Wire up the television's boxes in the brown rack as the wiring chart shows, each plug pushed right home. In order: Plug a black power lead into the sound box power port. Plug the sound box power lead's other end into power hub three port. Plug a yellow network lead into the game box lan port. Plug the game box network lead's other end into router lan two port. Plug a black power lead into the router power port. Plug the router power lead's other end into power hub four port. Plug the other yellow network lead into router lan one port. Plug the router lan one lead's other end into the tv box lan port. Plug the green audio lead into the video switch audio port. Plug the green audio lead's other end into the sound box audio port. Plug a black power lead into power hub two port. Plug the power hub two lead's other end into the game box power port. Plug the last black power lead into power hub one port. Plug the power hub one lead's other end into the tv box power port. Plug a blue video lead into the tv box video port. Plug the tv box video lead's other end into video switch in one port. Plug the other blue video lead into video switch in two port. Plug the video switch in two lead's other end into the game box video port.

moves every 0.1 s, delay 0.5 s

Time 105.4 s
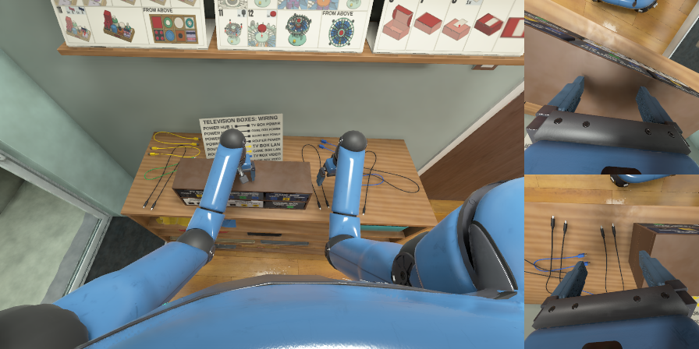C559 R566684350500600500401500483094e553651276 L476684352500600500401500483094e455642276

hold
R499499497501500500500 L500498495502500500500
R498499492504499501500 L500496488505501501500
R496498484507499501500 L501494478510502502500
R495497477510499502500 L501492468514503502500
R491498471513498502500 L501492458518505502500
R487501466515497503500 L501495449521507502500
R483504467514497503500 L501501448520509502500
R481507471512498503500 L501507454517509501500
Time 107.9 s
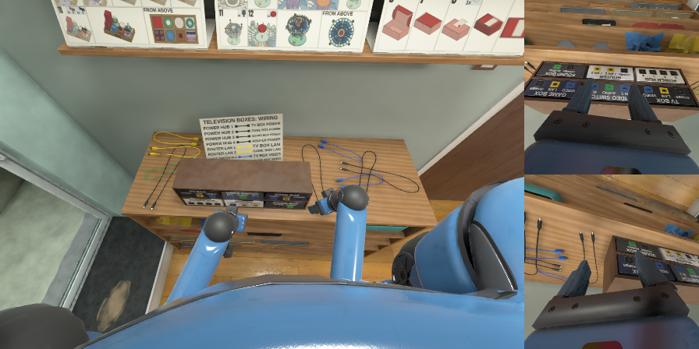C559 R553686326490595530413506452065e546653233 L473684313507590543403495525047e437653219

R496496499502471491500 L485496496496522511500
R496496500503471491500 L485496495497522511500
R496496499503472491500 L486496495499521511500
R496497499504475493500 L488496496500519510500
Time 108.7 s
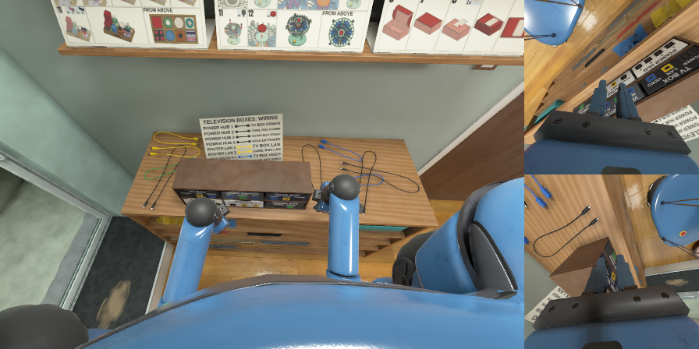C559 R549683325495597523486522403021e548653237 L461680309501596526445478581021e440654222

L499500500500501501500
hold
hold
hold
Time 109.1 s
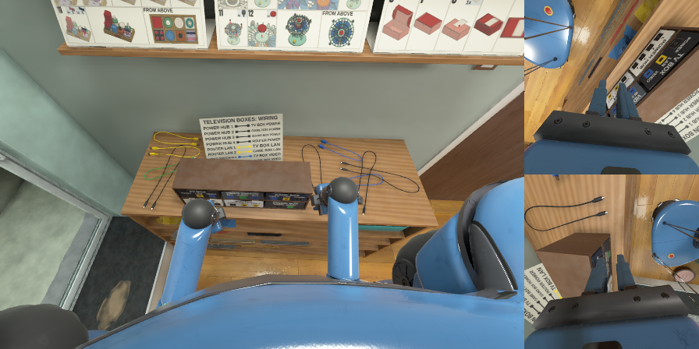C559 R548682325495596527514527405021e549653234 L457679308496596527466473590021e440654222

B502494497
B505483493
B508472488
B510462484
L506499502 B512452480
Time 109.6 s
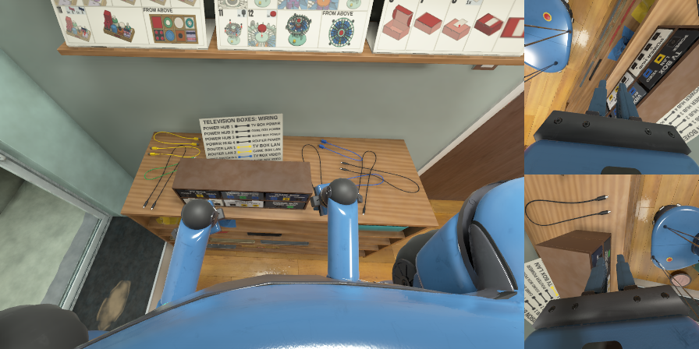C559 R548682325495596528516528405021e549653234 L457679308495596527467473590021e440654221

B514445477
B515441474
B516439473
B516439474
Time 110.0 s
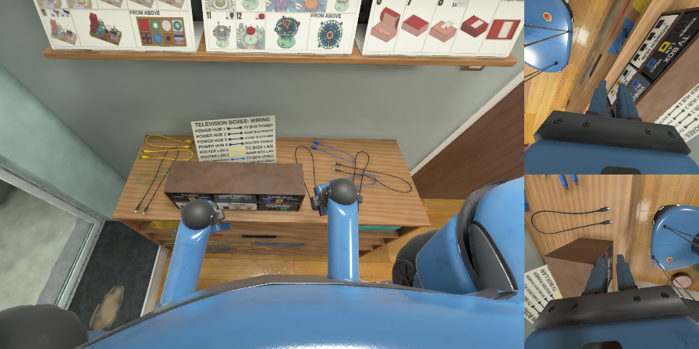C559 R549682325496596528517528405021e550653234 L458680308496596527466473590021e442654222

B515441474
B514446476
B513453479
B510461483
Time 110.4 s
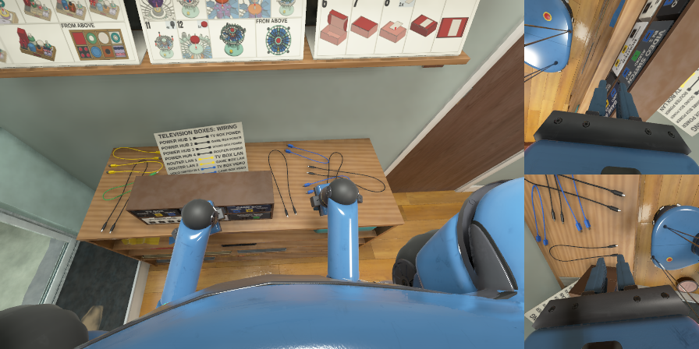C559 R548682325495596527516528405021e548653234 L457679308495596527467473590021e440654221

B507470487
B505482492
hold
hold
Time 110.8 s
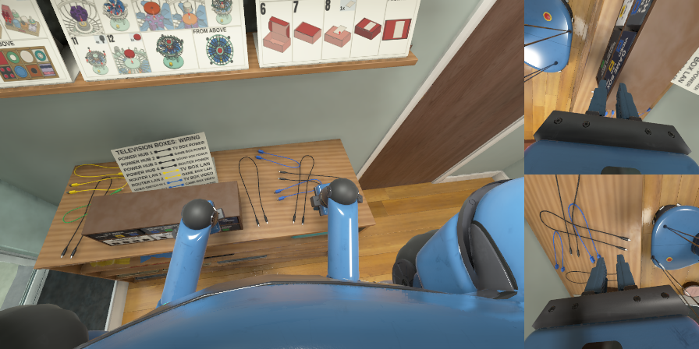C559 R547683325495596527516528405021e547653233 L456679308495596527467473590021e439654221

R495499499500499500500 B500500500
R492502499499494500500 L498500499500502500500
R488507500497488501500 L501500500499504501500
R481511500496482501500 L501499500499506502500
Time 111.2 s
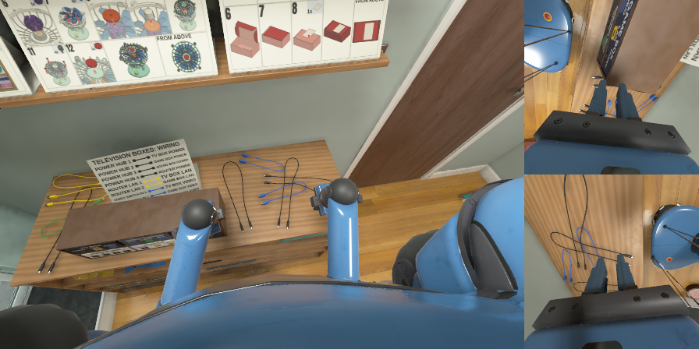C559 R547683325494596527516528405021e547653233 L456679308495596527467473590021e438654221

R474512500495477501500 L499499500499508502500
R467514499494473500500 L497500499499510502500
R463515498493471500500 L495500498499510502500
R462515497493470500500 L495500498499510503500
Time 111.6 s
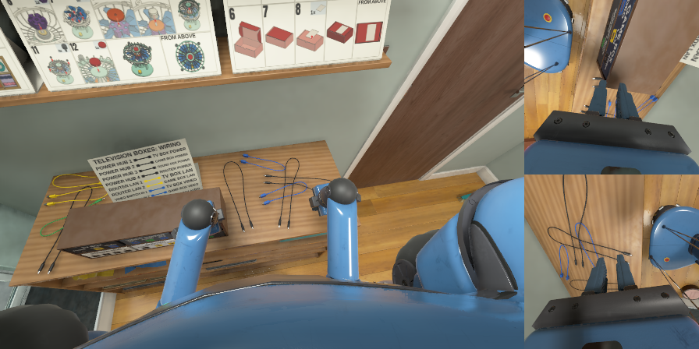C559 R545684325492597525525526407021e550653235 L457679308496596526469473591021e441654222

R464516498493470499500 L497500498499511503500
R465517499493470498500 L499500499499511503500
R465517499493471498500 L498500499499511503500
R464517498493471498500 L497500499500511502500
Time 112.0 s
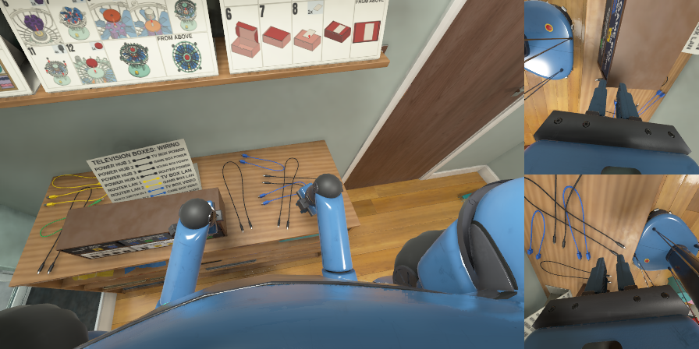C559 R531690324485598511559518421021e550654242 L456679307496597526483474595021e440654221

R462518499493470498500 L497500498500512502500
R462519499493470498500 L497499498499512503500
R463520498492471497500 L497499498499513503500
R464522498491472497500 L497500499500513503500
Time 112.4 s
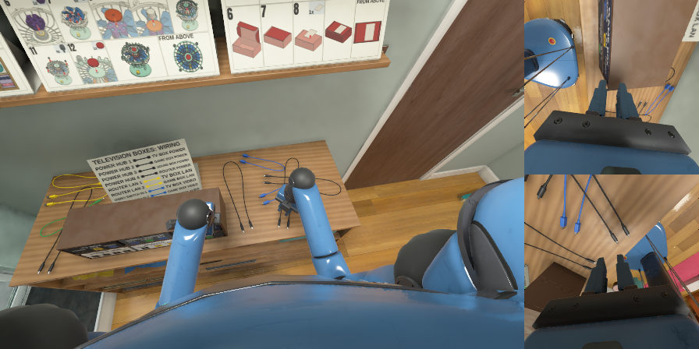C559 R515698324487599493588509454021e548654253 L454679307496597525501475597021e440654221

R466522499491474497500 L497500498500513503500
R473520499491480498500 L498500498499512503500
R480516499492486499500 L499500498499510503500
R486512499494490499500 L499499499500507502500
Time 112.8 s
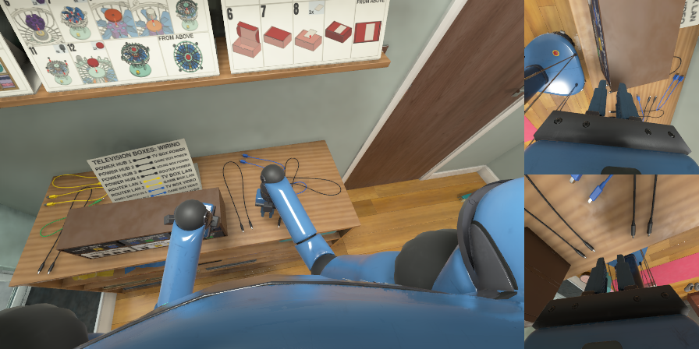C559 R499706323498598478600502498021e540652267 L453679306497597525520476595021e441654220

R490508500497493499500 L499499499500504501500
L500500499500502501500
R499500500500499500500
hold
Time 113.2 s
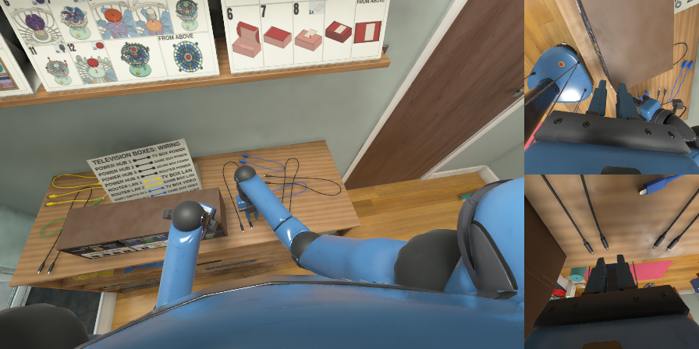C559 R487715322511593466596500529021e527647279 L452679305497597524538479590021e441653219

R500500500
R501502500
R503512499
R505522499
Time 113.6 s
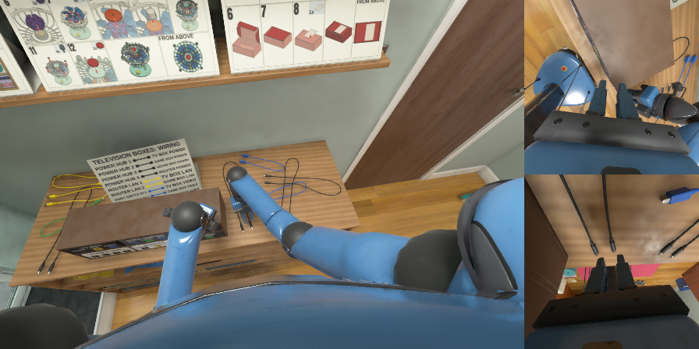C559 R484718322514592464593500536021e524644283 L452679305496597525542479588021e440653218

R504524500
R501520500
R500514500
R500508500
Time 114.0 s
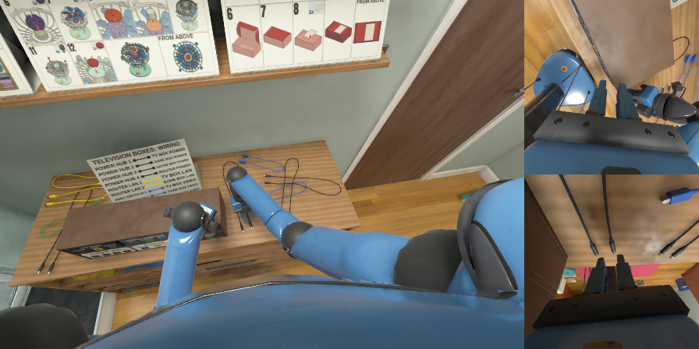C559 R484720322514592464593500536021e523644283 L452679305496597525542479589021e440653218

R500504500
hold
hold
R500500500500501500479
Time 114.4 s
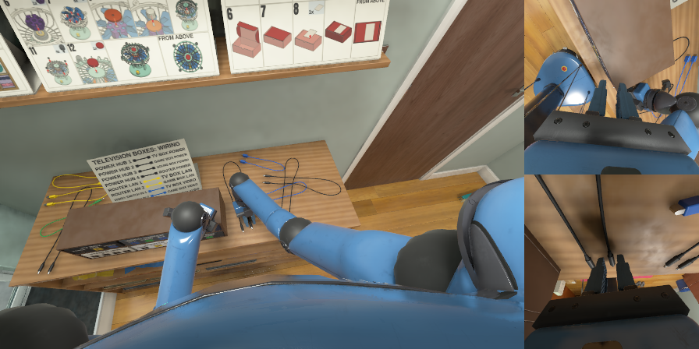C559 R485729322514592463593500536021e522643285 L452679305496597525541479589021e440653218

hold
hold
hold
hold
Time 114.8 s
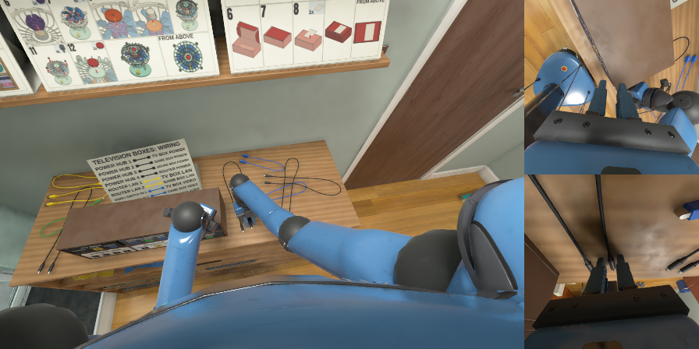C559 R485730322514592464593500536021e521642286 L452679305496597525541479589021e440653218

hold
hold
hold
R501492502501500501500 L504499501499503499500
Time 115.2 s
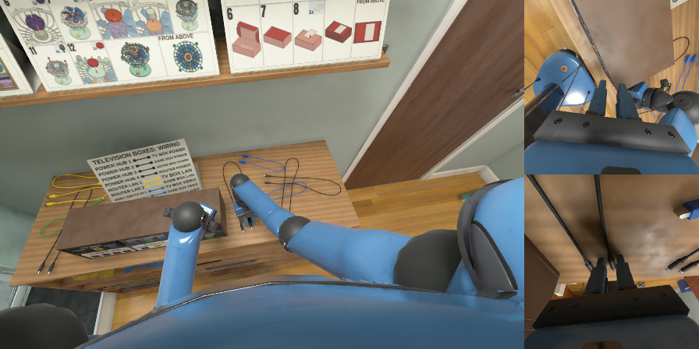C559 R485730322514592464594500535010e521642286 L452679305496597525541479589021e440653218

R503483504502500501500 L509499502498507499500
R509475507503502501500 L516501504497512500500
R518469511505504502500 L523505507495516501500
R532468517506509502500 L531511511492520503500
R545470521506514501500 L537515515491523504500
R553475523505517501500 L539520517490523504500
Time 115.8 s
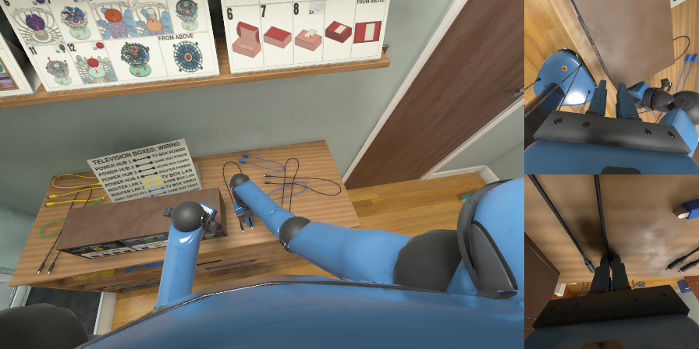C559 R486727323513593465594500535010e524644284 L453679305498597524544480587021e441654220

R555480521505518500500 L539525518488522504500
R548484516504516500500 L532533517485520503500
R539488510503512499500 L522539516483517501500
R526493506502509499500 L510541513482512499500
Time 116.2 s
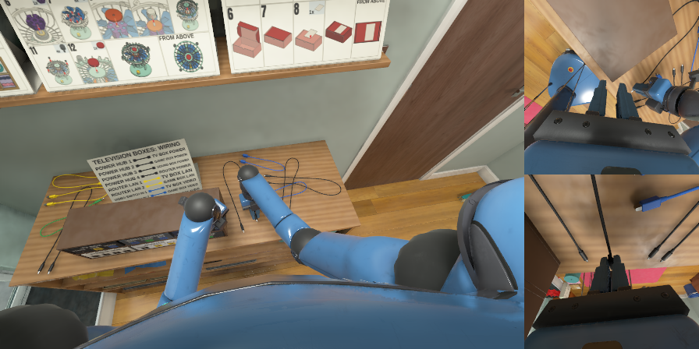C559 R496714329507596472597501525010e534649277 L465683310500599515566489574021e443654232

R515496504501506499500 L500540509481508497500
R508498502500504499500 L494534504483505496500
R505499502 L492527501486502495500
R503499501500501500500 L492520499489500495500
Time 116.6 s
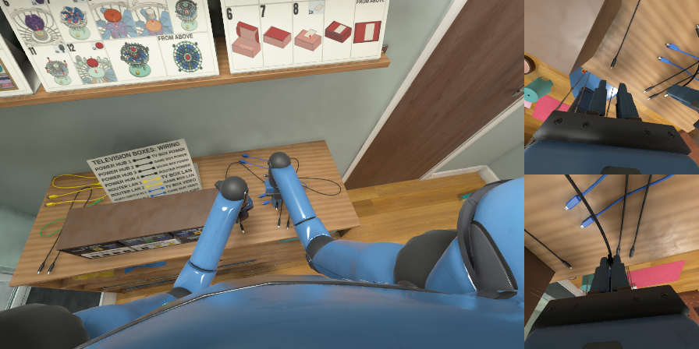C559 R517706337499597477600501501010e542651273 L479696317496600494587506549021e451652250

L494514499493500497500
L497507498496500498500
L499501499
R500500500
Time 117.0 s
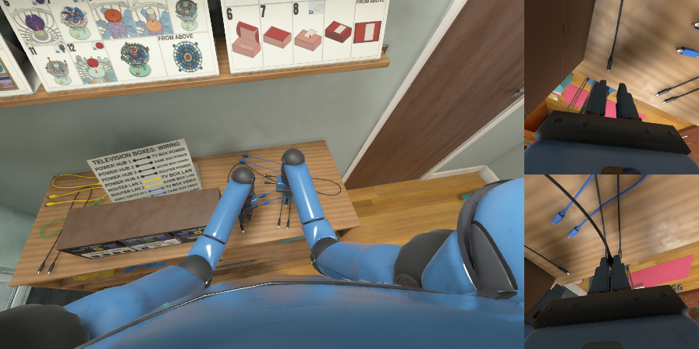C559 R524704338498598479600500492010e543651273 L480712320498595468592514536021e454647265

hold
L500502500
R500499500500501500500 L498512498501500501500
L496522497
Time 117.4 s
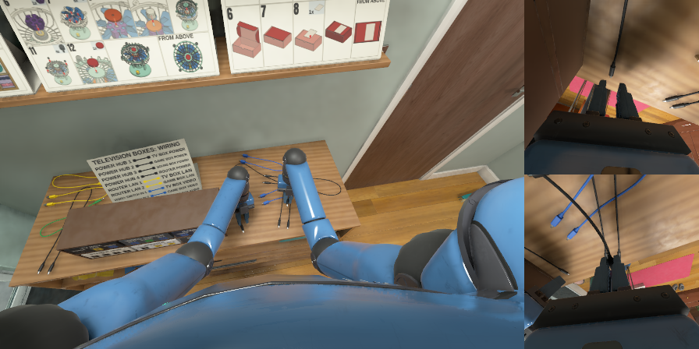C559 R524704338498598479600500492010e544651273 L478717320503591458593513535021e454645269

L496524496
L497520499
L498514500
L499508500
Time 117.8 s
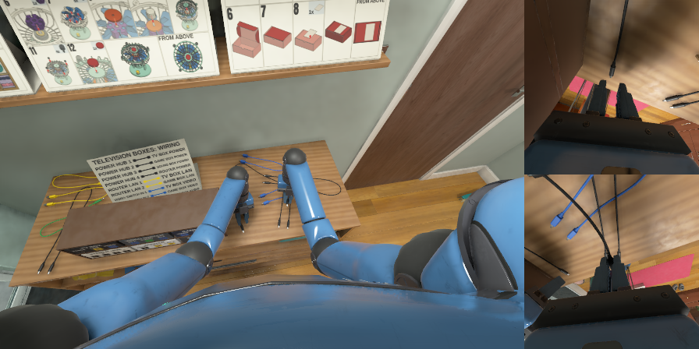C559 R524704339498598479600500492010e544651273 L477718320502591459593513535021e454645269

hold
hold
hold
R500500500 L500500500500500501479
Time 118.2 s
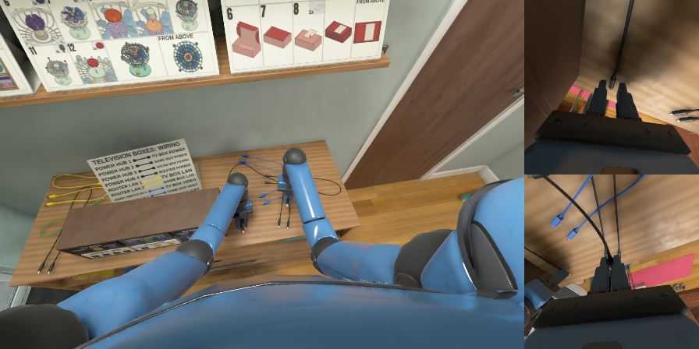C559 R524704339498598479600500491010e544651273 L476728319502591459593514535021e454644272

hold
hold
hold
hold
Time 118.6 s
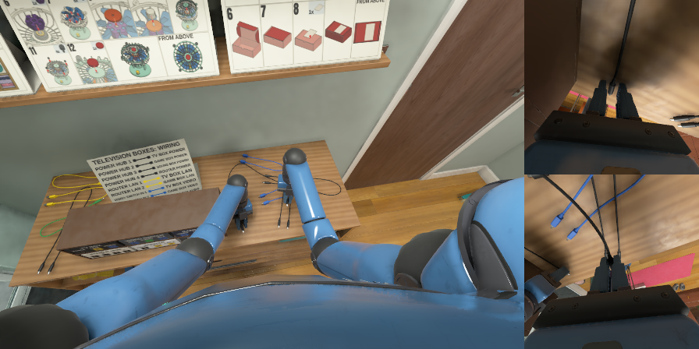C559 R524704339498598479600500491010e544651273 L476729319502591459593514535021e454644272

hold
hold
hold
R500496499502500500500 L502492501502500500500
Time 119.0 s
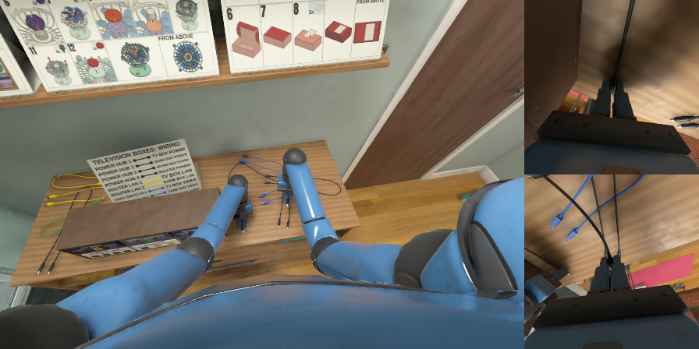C559 R524704339498598479600500491010e544651273 L476729319501591459593515535010e455644272

R500492497504501500500 L504483502504500500500
R501488495505503499500 L506474502505500500500
R501484494506506499500 L506466501507499501500
R501481491508512499500 L504460500510495502500
R501479489510517499500 L502457499513490502500
R501478487510523500500 L500456497514486502500
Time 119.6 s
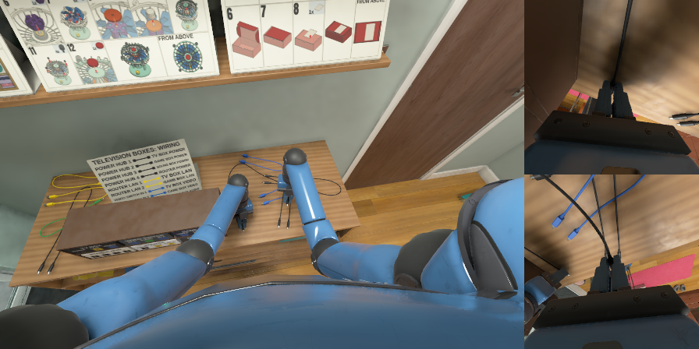C559 R524703338498598482600500490010e544652271 L477726319501593462593513535009e454646268

R501477486510527501500 L498457496515483502500
R502478486509528502500 L496461495514480501500
R501480486508528503500 L495465493513478500500
R501483487507529504500 L494469492511475499500
